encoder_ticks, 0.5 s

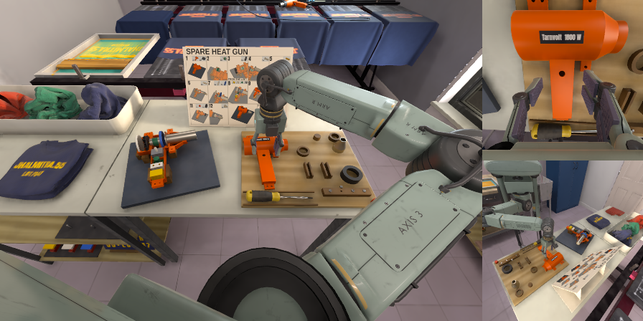R joints 45 102 -85 112 -77 90 44, 671 99 70, 1 0 -100, 41 -91 0, 64. Torso joints 610. Base. Head 20 50. Camera 228 26 536, 60 22 -77, 34 -94 0
2554,3212,1079,3319,1171,3070,2545,64,610,0,0,2048,2275,2617

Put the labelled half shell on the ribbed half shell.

2546,3188,1038,3324,1138,3044,2550,64,610,0,0,2048,2276,2617
